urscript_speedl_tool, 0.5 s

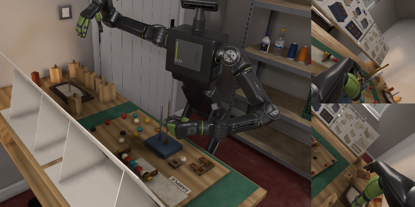R -289 415 1391, 0 100 0, -61 0 -79, 96, tips 15 -12 123, 21 106 124, 4 106 125, -13 107 122, -28 104 102. L 76 652 1008, -77 4 64, 64 1 77, 0, tips 17 -36 107, 19 -51 108, 7 -44 64, -10 -42 57, -22 -41 52. Base. Camera 817, 2 50 87, 100 -5 0

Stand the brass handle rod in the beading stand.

speedl(in_tool([0.000, 0.000, 0.000, 0.00, 0.00, 0.00]), a=5) # right
rq_move(0) # right
set_thumb([0.000, 0.000, 0.000]) # right
set_index([0.000, 0.000, 0.000]) # right
set_middle([0.000, 0.000, 0.000]) # right
set_ring([0.000, 0.000, 0.000]) # right
set_little([0.000, 0.000, 0.000]) # right
speedl(in_tool([-0.012, -0.003, 0.003, -0.14, 0.07, -0.08]), a=5) # left
rq_move(254) # left
set_thumb([0.001, -0.001, -0.002]) # left
set_index([0.000, 0.000, 0.000]) # left
set_middle([0.000, 0.000, 0.000]) # left
set_ring([0.000, 0.000, 0.000]) # left
set_little([0.000, 0.000, 0.000]) # left
set_base([0.000, 0.000, 0.000])
